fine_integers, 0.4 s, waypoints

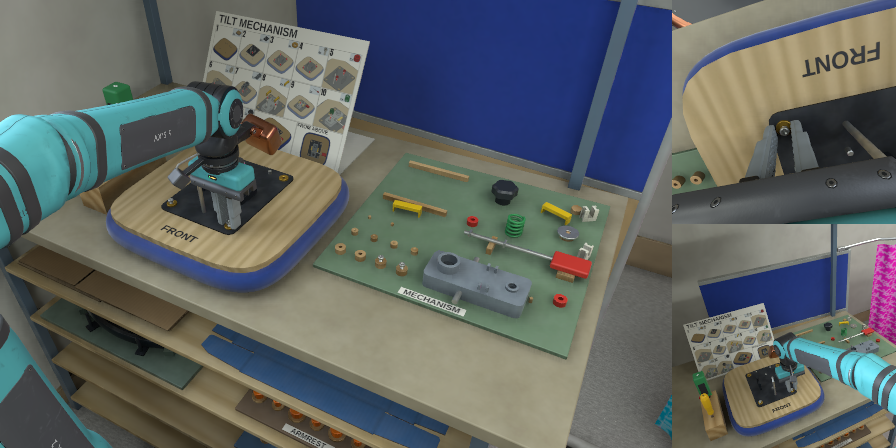R 453 -240 77, 0 0 -100, 70 72 0, 18. Base. Camera -415 -235 739, 76 -18 -63, -24 -97 -1
45275,-24012,7734,-11808,-29076,-45,1798,0,0,0

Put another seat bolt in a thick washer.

44770,-25034,10267,-11741,-29124,-5,1798,13,2,7
